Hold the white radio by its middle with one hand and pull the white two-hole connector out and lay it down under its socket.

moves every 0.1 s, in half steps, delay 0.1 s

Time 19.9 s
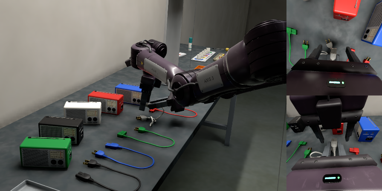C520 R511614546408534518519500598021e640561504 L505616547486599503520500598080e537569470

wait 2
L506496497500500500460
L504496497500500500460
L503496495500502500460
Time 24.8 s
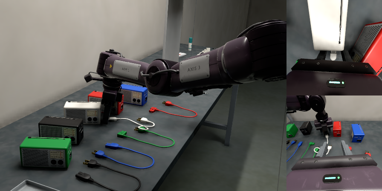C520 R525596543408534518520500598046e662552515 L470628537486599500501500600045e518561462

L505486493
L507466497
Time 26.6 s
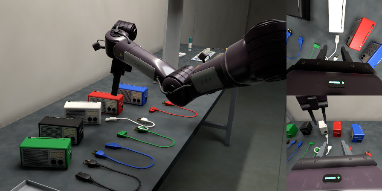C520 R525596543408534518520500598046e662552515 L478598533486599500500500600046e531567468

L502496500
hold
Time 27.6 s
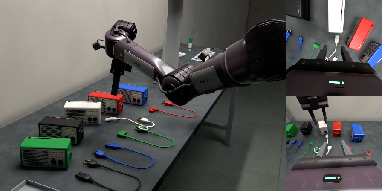C520 R525596543408534518520500598046e662552515 L478598534486599500500500600046e530567468

done
